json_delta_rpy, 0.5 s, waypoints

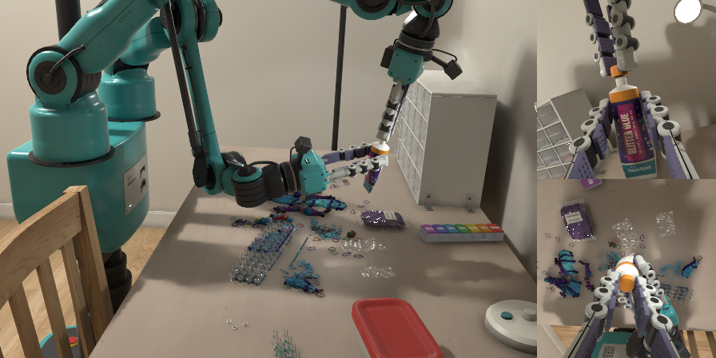R 670 -175 281, -18 18 -97, -36 -93 -11, 18. L 650 -167 222, 94 25 22, 30 -92 -23, 35. Camera 518 -1238 541, -7 94 -33, 100 8 2

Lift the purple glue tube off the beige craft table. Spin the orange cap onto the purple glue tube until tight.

{"right": {"position": {"x": -1.2, "y": 0.9, "z": -6.5}, "grip": 0.11}, "left": {"position": {"x": -0.2, "y": 0.0, "z": 0.1}, "grip": 0.22}}
